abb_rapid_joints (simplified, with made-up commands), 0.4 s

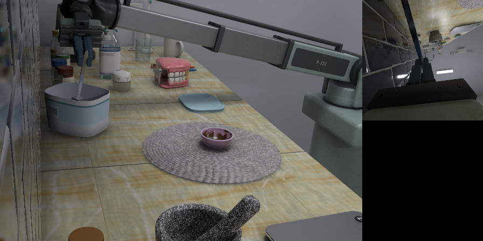R joints -10 103 243 291 65 -87 -77, 1041 372 1141, -1 92 -40, -100 -3 -4, 8. Camera 1123 1359 1397, -28 -88 -37, -96 28 6
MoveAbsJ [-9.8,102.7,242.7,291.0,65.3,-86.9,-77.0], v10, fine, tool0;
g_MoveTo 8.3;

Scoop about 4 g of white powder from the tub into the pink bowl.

MoveAbsJ [-7.1,98.9,234.0,281.8,76.7,-85.9,-81.5], v150, fine, tool0;
g_MoveTo 0.0;
